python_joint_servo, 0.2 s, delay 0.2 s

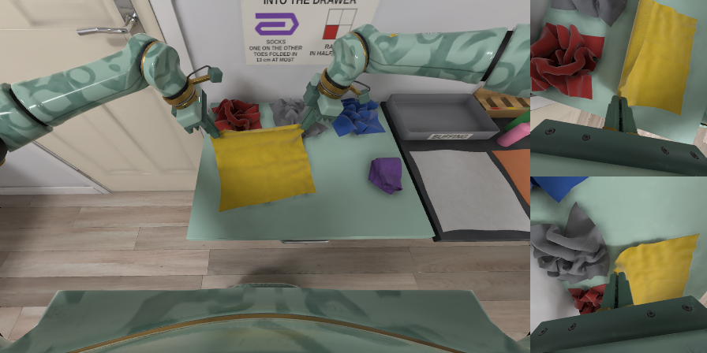R joints 104 30 -109 83 -94 68 -70, 576 -113 854, 4 30 -95, -99 -14 -8, 2. L joints 84 40 -80 95 -120 87 -55, 542 135 857, 5 -32 -94, -99 -14 0, 2. Torso joints 254. Base. Head 0 60. Camera 168 0 1271, 50 0 -87, 0 -100 0
right.servo_j([1.810, 0.528, -1.895, 1.451, -1.638, 1.189, -1.219])
right.gripper.move(0.002)
left.servo_j([1.465, 0.691, -1.389, 1.650, -2.088, 1.522, -0.957])
left.gripper.move(0.002)
torso.move(0.254)
base.move(0.000, 0.000, 0.000)
head.move(-0.001, 1.052)

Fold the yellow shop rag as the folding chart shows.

right.servo_j([1.707, 0.375, -1.888, 1.106, -1.534, 1.294, -1.470])
left.servo_j([1.444, 0.573, -1.420, 1.358, -2.004, 1.537, -1.147])
left.gripper.move(0.000)
head.move(-0.001, 1.053)
